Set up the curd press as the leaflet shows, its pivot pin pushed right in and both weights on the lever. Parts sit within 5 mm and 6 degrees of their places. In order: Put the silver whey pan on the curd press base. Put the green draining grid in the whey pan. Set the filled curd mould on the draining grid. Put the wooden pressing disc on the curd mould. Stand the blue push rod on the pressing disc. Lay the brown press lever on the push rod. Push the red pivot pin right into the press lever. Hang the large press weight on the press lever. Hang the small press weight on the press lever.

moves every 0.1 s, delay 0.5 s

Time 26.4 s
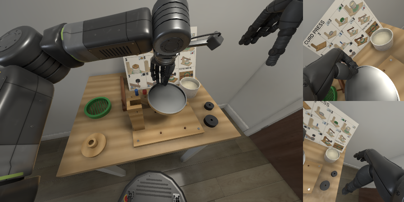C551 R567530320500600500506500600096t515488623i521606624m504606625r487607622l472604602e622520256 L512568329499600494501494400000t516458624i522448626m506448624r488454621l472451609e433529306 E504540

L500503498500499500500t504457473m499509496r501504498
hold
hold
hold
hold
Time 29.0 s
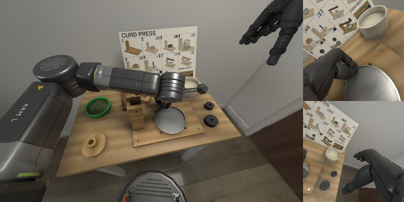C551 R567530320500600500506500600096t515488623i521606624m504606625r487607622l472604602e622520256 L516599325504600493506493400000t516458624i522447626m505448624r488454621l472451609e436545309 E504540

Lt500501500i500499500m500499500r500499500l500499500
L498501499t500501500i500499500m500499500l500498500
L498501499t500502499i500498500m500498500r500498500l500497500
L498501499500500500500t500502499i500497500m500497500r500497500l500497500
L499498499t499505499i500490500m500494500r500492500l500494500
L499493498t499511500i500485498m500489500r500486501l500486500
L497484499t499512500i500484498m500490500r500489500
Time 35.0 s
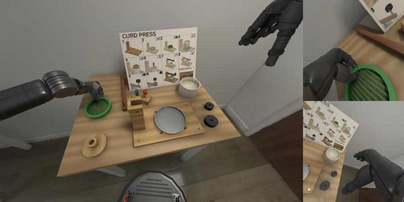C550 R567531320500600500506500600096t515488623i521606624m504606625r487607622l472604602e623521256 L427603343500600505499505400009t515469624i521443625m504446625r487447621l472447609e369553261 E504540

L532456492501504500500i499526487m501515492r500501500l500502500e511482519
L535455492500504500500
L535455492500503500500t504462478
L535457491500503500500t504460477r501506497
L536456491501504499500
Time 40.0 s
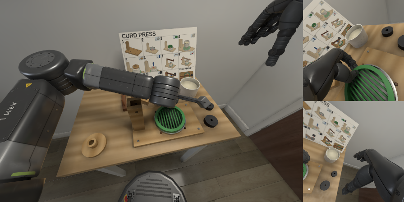C550 R567531320500600500506500600096t515488623i521606624m504606625r487607622l472604602e622520256 L522594322504600504466505406004t515464623i521445625m503446625r488451621l472449609e432541308 E504540

L499502500
Lm504516490
hold
hold
hold
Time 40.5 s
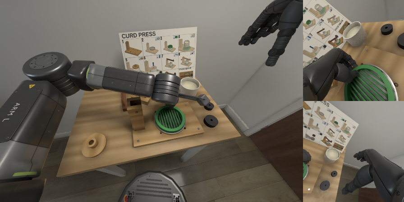C550 R567531320500600500506500600096t515488623i521606624m504606625r487607622l472604602e622520256 L522596323503600500466501406003t515464623i521445625m501447625r488451621l472449609e433543309 E504540

hold
Rt500499500i500502500
Rt500493497i500508496m500504498r500502499
Rt500485492i500517490m500513492r500509495l500505497
Rt501480487i500521485m500520487r500517489l499512491
Rt499483487i500518487m500519486r500518487l499515488
Rt499489490i500511489m500512490l498515486
Rt500494494i500505494r500509493
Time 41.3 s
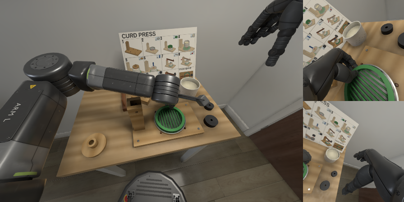C550 R567531320500600500506500600096t515487623i521607624m504607625r487607621l472604602e622520256 L522596323503600500466501406003t515464623i521445625m503447625r488452621l472449609e433543309 E504540

Rm500502498r500505496l499506493
Rl499503496
R498501501500499500500t500506506i500493506m500494505r500493506l502494507 Lt501478492i499514494m502508496r500501500
R496504504500498500500t500512510i500488510m500488510r500487510l502489511 L499499499500499500500t500499500i500501500m500501500r500501500
R493511511501496500500t500512509i500488509m500488509r500487510 Lt500501500i500499500m500499500r500499500l500499500
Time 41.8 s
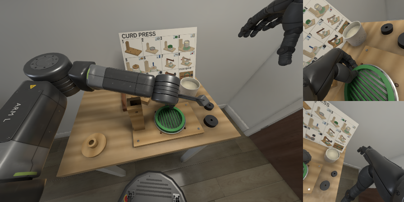C550 R567531320500600500506500600096t515464607i521629608m504629609r487628607l470622587e622521256 L522596323503600500466501406003t515464623i521445625m503447625r488452621l472449609e433543309 E504540

R490519519501493500500t500510506i500495504m500495504r500494504 L499500500t500501499i500498500m499498500r500498500l500498500
R488528525501491500500i500495503m500495503r500497502 Lt500501499i500498500m500497500r500497500l500497500
R486533529501490500500t500504503m500498501 Lt500501499i500497500m499497500r500496500l500496500
R485537531502489500500t500492495i500499501 L498497499t500506500i500492500m500488501r500488500l500490500
R485539531502488500500t500497498i500499501m500499501 L499494499t500509501i500490500m500483501r500483501l500486500
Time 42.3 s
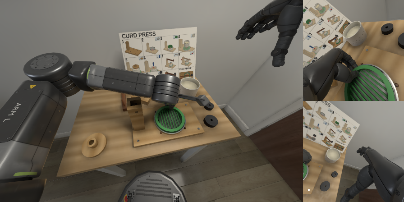C550 R566533323500600500503500600096t515473615i521620615m504620617r487619614l472613596e622522258 L522596323503600500467501406007t515467624i521444625m503446625r488452621l472449609e433543309 E504540

R485540529502489500500t500501500 L498487499t500506501m501486500r500487500l500489500
R485542528502490501500t500516507i500492503m500496501e495516515 L497479498500501500500m501495500r500492500l500491500e497487498
R486542527502490501500t500499499i500499501m500499501 L492472496m501501500e492481496
R487542526502490500500t500498499i500501500 L485466494
R488540524502491500500t500505502i500498501m500499501 L477461493r500499500
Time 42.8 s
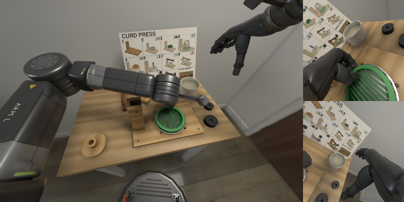C550 R559551338500600502484498599096t515474615i521616618m504616619r487616616l472610598e621529265 L522596323503600500467501406022t515472624i521436625m503436625r488440621l472438609e433542309 E504540

R489537522501492500500t500524506i500488503m500494501 L470459492500501500500
R491528517501494500500t501499499i500501499m500501499 L467459491
R494519510501496500500t500491496i500506498m500503499 L465459490
R497509504 L465460489500500501500
R499503501 L464462489e470484481
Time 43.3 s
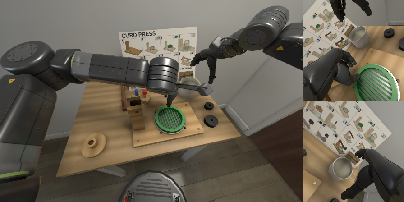C551 R552574352499600504466496594096t515480618i521613620m504615620r487616616l472610598e617538273 L516581321503600500466501406029t515475624i521432625m504431625r488432621l472429609e427534306 E504540

R499500500501500500500 L461467489e465487478
L457476488
L453484487
L450491487500500501500
L448494486
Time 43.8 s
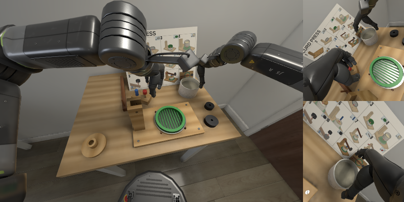C551 R550583358498600504460495592096t515479618i521615619m504615620r487616616l472611598e615543277 L498560316502600500465501406029t515475624i521432625m504431625r488431621l472429609e410525297 E504540

L448496485
L449496485499501501500
L449496485
L451496486
L456497488500500501500
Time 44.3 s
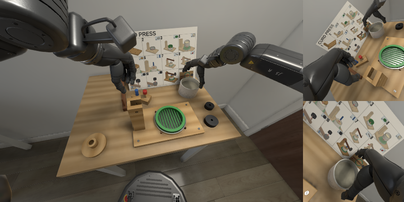C551 R550583358498600505460495591096t515479618i521615619m504615620r487616616l472611598e615543277 L474553310502600501465501406029t515475624i521432625m504431625r488431621l472429609e388527283 E504540

L467497491
L479498493
L489498496
L496499498
hold
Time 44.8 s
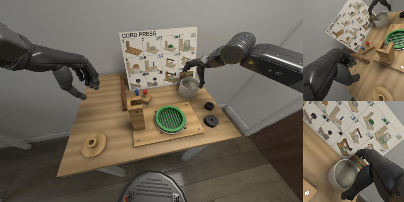C550 R550583358498600505460495591096t515479618i521615619m504615620r487616616l472611597e616543277 L450551303501600500465500406029t515475624i521432625m504431625r488431621l472429609e373536265 E504540

hold
hold
hold
hold
R501497498 L501499499
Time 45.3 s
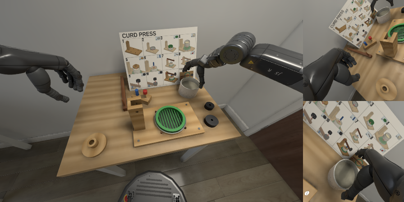C550 R550583358498600505460495591096t515479618i521615619m504615620r487616616l472611597e615543277 L442551301500600500464500407029t515475624i521432625m504431625r488431621l472429609e368540255 E504540

hold
hold
L501499499
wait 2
R501501499
R501505499
R501510499
R501514500500500501500t500502501i500496502m500498501r500497502l500491506
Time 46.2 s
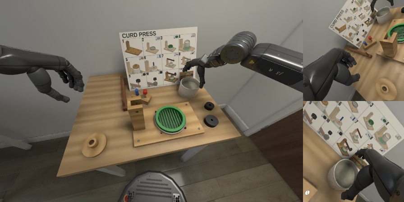C550 R550583358498600505460495591096t515479618i521615619m504615620r487616616l472612597e616543277 L442551301500600500465500407029t515475624i521432625m504431625r488431621l472429609e368540255 E504540

R501515500t500507505i500490505m500492505r500492505l500490507
R501513499t500511506i500488506m500488505r500488505
R500509499i500489504m500488504r500488504l500496502
R500505499t500507502i500491502m500490501r500490501l500497502
Rt500501500i500502499m500496500
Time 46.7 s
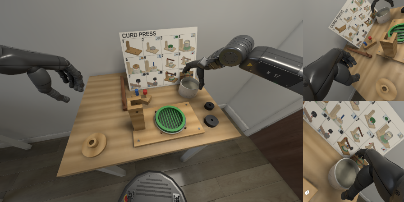C550 R550587358498600505460495591096t515479618i521614619m504615620r487616616l472610598e616545277 L442551301500600500465500407029t515475624i521432625m504431625r488431621l472429609e368540255 E504540

Rt500505502i500495502m500499501r500494500
Rt501516504i500490503m500497501l500498501
Rt501526505i500484504m500493501
Rt501529504i499483503m500492500r500499500
Rt501530504i499481502m500489500r500496501l500498501
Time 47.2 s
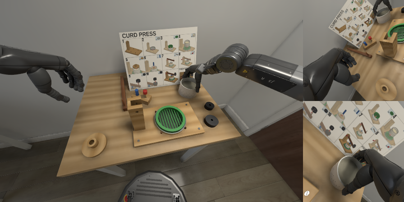C550 R550591358497600505460494591096t515487622i521603624m504602625r488600621l472599605e616547277 L442551301500600500465500407029t515475624i521432625m504431625r488431621l472429609e368540255 E504540

Ri499479502r500495501l500497501
R500499498t500528504m501488500
R500496498
R498490494500499500500
R494481489501497501500i499482503m500490501r501498500
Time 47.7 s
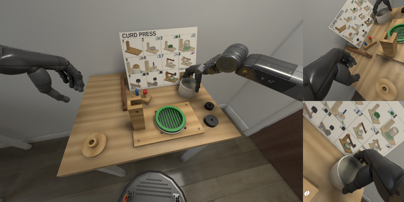C550 R550591358497600505460495591096t515490624i521604624m504603625r487598621l472597606e616547277 L442551301500600500465500406029t515475624i521432625m504431625r488431621l472429609e368540255 E504540

R487473480501495501500
R481469470500493501500e504486493
R476471462500491500500e504486493
R473475458500490500500e503488494 Le500498498
R472481456500489500500e501490496
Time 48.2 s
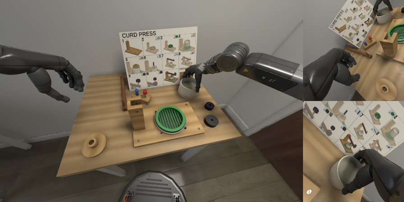C551 R549588356498600504458495591096t515488623i521602624m504601625r487596622l472594607e616545276 L442551301500600500465500406029t515475624i521432625m504431625r488431621l472429609e368540255 E504540

R471484455500489500500
R471489453499489500500
R470495453499489500500
R472500456500489500500
R476504462500490501500
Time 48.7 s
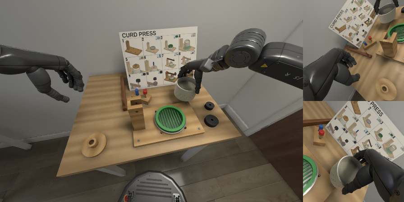C551 R537575337497600504444494583096t515488623i521602624m504601625r487596622l472594607e618539273 L442551301500600500465500406029t515475624i521432625m504431625r488431621l472429609e368539254 E504540

R482505470499493501500e495497504
R488505479499495500500e496498504
R493502488e497498503
Rt499530504m501490500r500497500e499499501
hold
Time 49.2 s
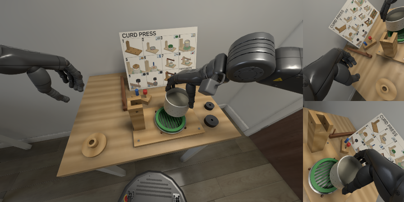C550 R523574314496600504429494571096t515488623i521602624m504601625r487596622l472594607e617537274 L442551301500600500465500406029t515475624i521432625m504431625r488431621l472429609e368540255 E504540

hold
hold
hold
hold
R500498499
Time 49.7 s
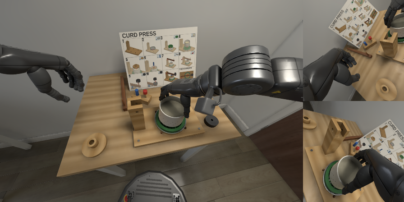C550 R519577308496600503426495567096t515489623i521602624m504601625r487596622l472594607e616537275 L442551301500600500465500407029t515475624i521432625m504431625r488431621l472429609e368540255 E504540

R500499499
R500502499500500499500
R500505500
R499507500
R500509499
R500509498
R501508499
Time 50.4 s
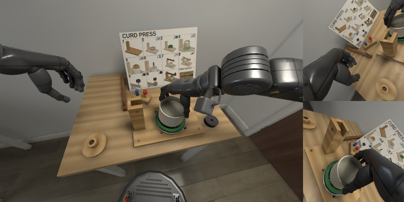C550 R519577309496600503426495568096t515489623i521602624m504601625r487596622l472594607e616537275 L442551301500600500465500406029t515475624i521432625m504431625r488431621l472429609e368540255 E504540

R501504499
R501502499
hold
hold
hold
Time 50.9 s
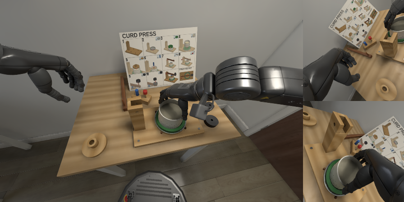C550 R518583309497600503426496568096t515489623i521602624m504601625r487596622l472594607e616540276 L442551301500600500465500407029t515475624i521432625m504431625r488431621l472429609e368540255 E504540

Lt500503501i501494502m500498501r500501500
Lt500515502i501482502m500488502r500511495l502505499
Lt500527501i502472501m501475502r502526476l505520489
Rt499529505r501496500 Lt500532498i502472498m502468500r503528455l507530471
Lt500524496i502480497m502474498r503517456l505525457
Li501489497r501503470l502511464
Lr500500490l501502482
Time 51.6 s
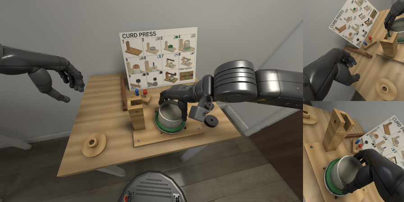C550 R519584309497600503426496568096t515489623i521602624m504602625r487596622l472594607e616540276 L442551301500600500465500406030t515476625i521431626m504431625r488431621l472429609e368540255 E504540

hold
Lr500500498l500500498
Lr499499497l500500498
hold
R500500499t500515504i499491502m500495501r500498500 L501499498500501500500t500489502i500506501m500506500r500499499l500499498
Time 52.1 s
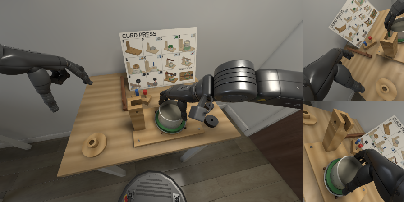C550 R519583309497600502426496568096t514487622i521602625m504601625r487596621l472594607e616540276 L442551301500600500465500406096t515512623i524395625m506395625r490461569l479462564e368540255 E504540

R500500499501499500500t500499500i500499500m500499500r500500501 L501500497500503500500t500483502i500511501m500511500
R501500499500498500500i500501500m500501500r500501500l500501500 L500504496500506500500t500484501i500512500m500512500
Rt500499499i500502500m500502500r500502500 L500507495500510500500t500488500i500507499m500512500
Rt500499499i500502500m500503500r500503500l500501500 L500510493500514500500t500489500i500508499m500512500
Rt500498499i500502500m500503500r500503500l500503499 L500512491501517500500i500511500m500512500
R500497499t500494497i500508496m500508497r500512498l500508496 L499514491501519500500t500497500i500507500m500506500
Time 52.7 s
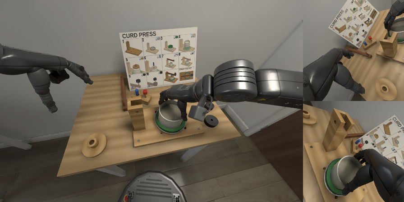C550 R518584309497600502426496567096t514487622i521602625m504601625r487596621l472594607e616540276 L442551301500600500464500407095t515507624i524399626m506397625r490460566l479461560e368540254 E504540

R500493499t500492495i500510494m500511495r500517495l501510494 L499514491500519500500t501487498i500504500m500504499r500500499l500500499
R502487500501501500500t500495496l500513492 L500515491500519500500t501500500i500502500m500502500r499500500l500501500
R506480501501503500500t500498499i500504497l500509494 L500515491500519500500t501493500i500505500m500505500l500500499
R513474503500505501500t503500500 L500515491500519500500t501479496i499515499m500514498r500500498l500500498
R523470506499507501500t502501501l499504497e510487483 L500515491500519500500t500499500i500501500m500501500r501500500l501500500
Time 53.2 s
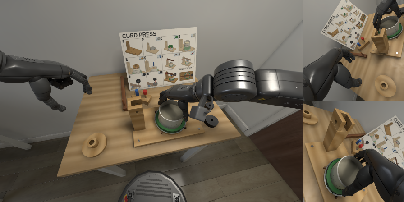C550 R519584309497600502425496566096t514484621i521606624m504605625r487599622l472597606e616540276 L442557298500600500443500418057t515488625i523416625m506416625r490460566l479461560e365545247 E504540

R534469508499510500500t502500500 L500516491500519500500t499508500i500498500r500500501
R542469511499513499500t499500500 L500516491500519500500t499515502
R547472513500514499500 L500516492500519500500l500500501
R550474514500514500500 L500517492500519500500
R551477514499515500500 L500517492500519500500
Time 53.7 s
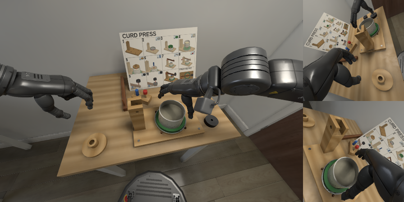C550 R522575310496600503429496570096t516478618i521615619m504615620r487616617l472611598e619536272 L442565294500600500418500442031t516472623i523426625m506427624r490460565l478461558e363549240 E504540

R552479514499515499500t499500500e510498478 L500517491500519500500
R552482515499515499500 L499518491500519500500
R552484515499516499500 L499518492501519500500
R553488515499516499500 L499518492500519500500
R554490516499516499500 L500519492500519501500
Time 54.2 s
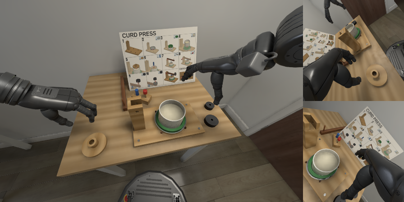C550 R545560317497600502447497585096t516478618i521615619m504615620r487616617l472613596e627535259 L441574289500600500404500474050t515486625i523421625m506421625r490460566l479461560e363550237 E504540

R551493515499515499500 L500518492500518501500
R546496513500514499500 L499516492500516500500
R536498509500511499500 L499512494500512500500
R523499506500507499500 L500508496500508500500
R512499503500504499500e500496497 L500504498500505500500
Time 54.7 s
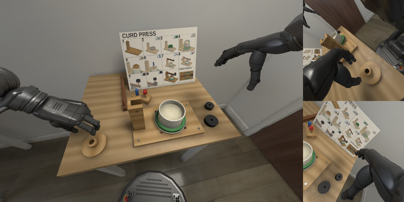C550 R572552326499600501473499596096t515478618i521615619m504615620r487616617l472613596e631536250 L441584285500600500400500508050t515486625i523421625m506421625r490460566l479461560e363551239 E504540

R505499501e500497498
L499500499
hold
hold
hold
